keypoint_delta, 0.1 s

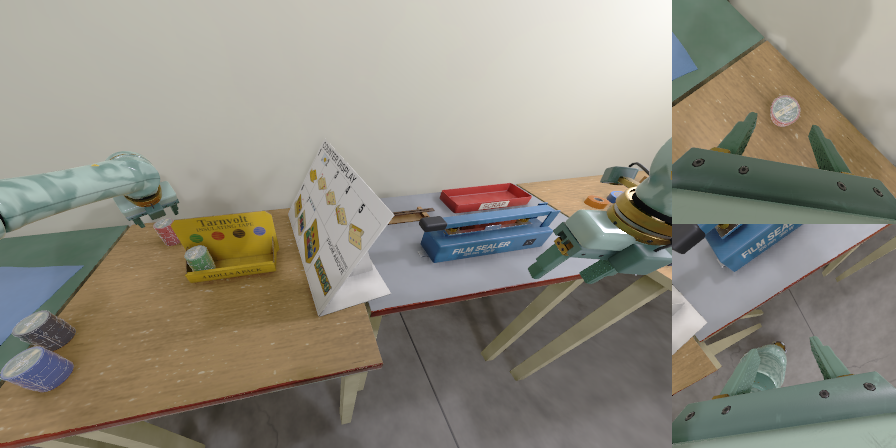R 370 292 230, 2 98 17, 99 0 -11, 70. L -498 384 498, -41 82 39, 70 1 71, 72. Base. Camera 1364, 0 64 77, 100 0 0

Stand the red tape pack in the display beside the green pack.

R500500500 L500506502499499501499499501 B500500500
